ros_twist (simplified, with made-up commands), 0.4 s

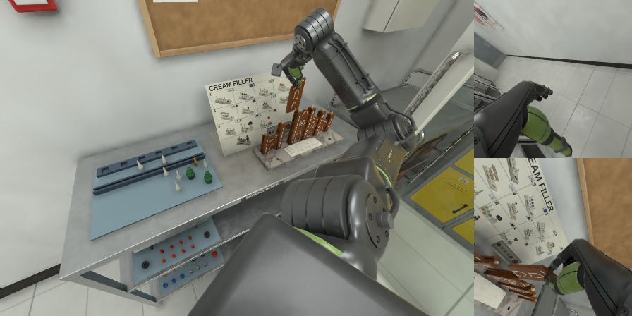R 282 -676 306, -24 -49 -84, 90 -43 0, 0, tips 16 36 124, 17 54 126, 6 45 63, -10 43 56, -22 42 51. L 269 482 256, 1 1 -100, -85 -53 -1, 96, tips 15 12 123, 21 -106 124, 4 -106 125, -13 -107 122, -28 -104 102. Base. Head -52 46. Camera 69 -64 566, 43 -55 -72, -79 -61 0

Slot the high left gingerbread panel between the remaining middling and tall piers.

right_twist: {linear: {x: -0.004, y: -0.010, z: -0.022}, angular: {x: -0.04, y: -0.08, z: -0.02}}
right_gripper: {position: 0.000}
right_thumb: {thumb_x: 0.000, thumb_y: 0.000, thumb_z: 0.000}
right_index: {index_x: 0.000, index_y: 0.000, index_z: 0.000}
right_middle: {middle_x: 0.000, middle_y: 0.000, middle_z: 0.000}
right_ring: {ring_x: 0.000, ring_y: 0.000, ring_z: 0.000}
right_little: {little_x: 0.000, little_y: 0.000, little_z: 0.000}
left_twist: {linear: {x: 0.000, y: 0.000, z: 0.000}, angular: {x: 0.00, y: 0.00, z: 0.00}}
left_gripper: {position: 0.096}
left_thumb: {thumb_x: 0.000, thumb_y: 0.000, thumb_z: 0.000}
left_index: {index_x: 0.000, index_y: 0.000, index_z: 0.000}
left_middle: {middle_x: 0.000, middle_y: 0.000, middle_z: 0.000}
left_ring: {ring_x: 0.000, ring_y: 0.000, ring_z: 0.000}
left_little: {little_x: 0.000, little_y: 0.000, little_z: 0.000}
cmd_vel: {linear: {x: 0.000, y: 0.000}, angular: {z: 0.000}}
head: {pan: 0.00, tilt: 0.00}
